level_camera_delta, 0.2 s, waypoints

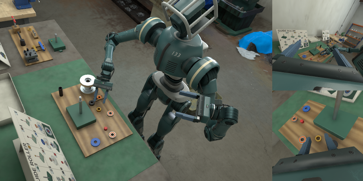R -65 1016 853, -12 67 -73, -99 0 17, 46. L 294 672 593, -96 7 26, 25 -6 97, 110. Base. Camera 1095, 11 72 69, 99 -15 0

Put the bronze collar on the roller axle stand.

R500510494
